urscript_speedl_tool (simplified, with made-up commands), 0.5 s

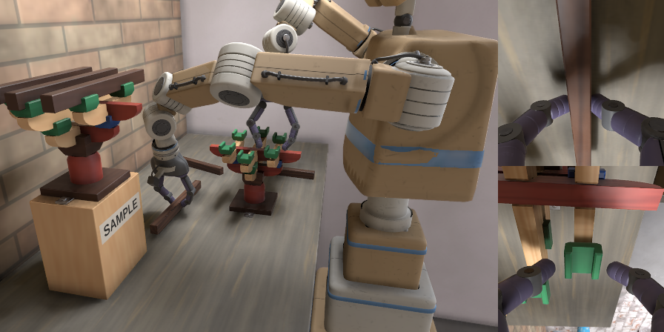R 57 293 873, -6 97 -25, 97 0 -23, 45, tips 0 -31 146, 0 31 146. L -178 453 885, 7 97 25, -96 0 27, 12, tips 0 14 145, 0 -14 146. Base. Camera 487, 0 37 93, 100 -1 0

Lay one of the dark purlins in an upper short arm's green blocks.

right: speedl(in_tool([0.111, -0.020, -0.132, -0.10, 0.00, -0.36]), a=5)
right: rq_move(164)
right: set_thumb([0.000, 0.000, 0.000])
right: set_index([0.000, 0.000, 0.000])
left: speedl(in_tool([-0.047, -0.018, -0.143, 0.00, 0.00, 0.00]), a=5)
left: rq_move(255)
left: set_thumb([0.000, 0.000, 0.000])
left: set_index([0.000, 0.000, 0.000])
set_base([0.000, 0.000, 0.000])
